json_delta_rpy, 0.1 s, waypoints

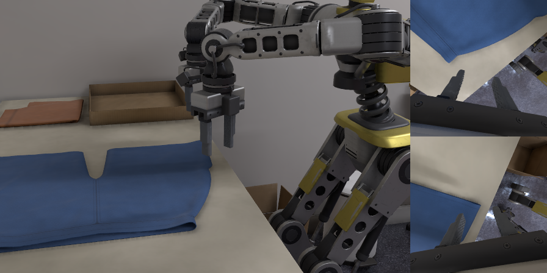R 448 -128 897, 0 0 -100, -87 -50 0, 55. L 510 286 929, 0 0 -100, -87 -50 0, 55. Base. Camera 780 1190 1291, -24 -91 -34, -97 26 0

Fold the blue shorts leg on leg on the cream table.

{"right": {"position": {"x": 1.5, "y": 23.9, "z": -32.4}, "rotation": {"roll": -0.2, "pitch": -0.3, "yaw": -16.1}}, "left": {"position": {"x": 39.6, "y": 27.7, "z": -48.9}, "rotation": {"roll": 0.4, "pitch": -0.3, "yaw": -16.0}}}
